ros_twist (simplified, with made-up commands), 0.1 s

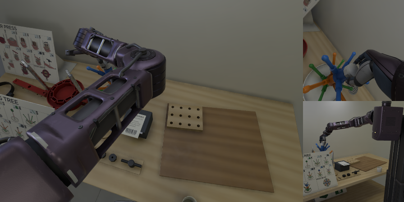R 486 -512 269, 0 0 -100, 70 -72 0, 24, tips 10 15 104, 12 65 105, 5 38 53, -8 35 47, -18 35 43. Base. Camera -45 -307 747, 44 -36 -83, -69 -72 -5

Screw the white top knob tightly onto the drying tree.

twist: {linear: {x: -0.003, y: 0.000, z: -0.002}, angular: {x: 0.00, y: 0.00, z: 1.56}}
gripper: {position: 0.027}
thumb: {thumb_x: 0.000, thumb_y: 0.000, thumb_z: 0.000}
index: {index_x: 0.000, index_y: 0.000, index_z: 0.000}
middle: {middle_x: 0.000, middle_y: 0.000, middle_z: 0.000}
ring: {ring_x: 0.000, ring_y: 0.000, ring_z: 0.000}
little: {little_x: 0.000, little_y: 0.000, little_z: 0.000}
cmd_vel: {linear: {x: 0.000, y: 0.000}, angular: {z: 0.00}}
